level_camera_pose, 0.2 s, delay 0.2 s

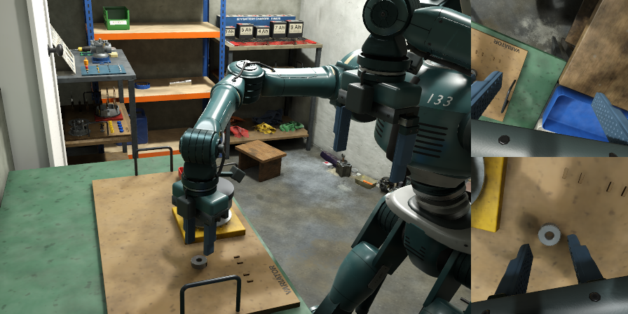R -53 532 768, -1 100 0, 73 1 -68, 44. L 206 274 628, 0 100 -1, 48 0 -88, 110. Base. Camera 599, 1 41 91, 100 -4 0
R487633442499600500573501432044 L552568407500600499548500412110 B500500500

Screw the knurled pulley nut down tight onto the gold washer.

R487643442
